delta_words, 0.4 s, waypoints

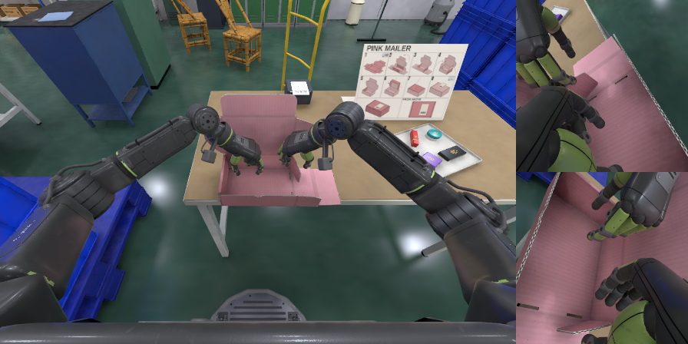R 119 482 407, 18 97 15, -93 12 35, 43, tips 15 18 125, 21 76 125, 4 76 125, -12 76 122, -27 79 109. L -32 502 390, -2 100 -1, -100 -2 -6, 31, tips 15 -15 125, 15 -78 125, 6 -43 75, -10 -40 66, -21 -39 59. Base. Head 0 52. Camera 1394, 0 79 61, 100 0 0

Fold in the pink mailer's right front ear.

R right 21 up 2 near 16 tipnear 5 cw 1 tipleft 6 open 12t500493500i500507500m500507500r500507500l500506500 L down 37 tipaway 0 open 10t500507500i500493500m500500500r500500500l500500500 B500500500 E501500
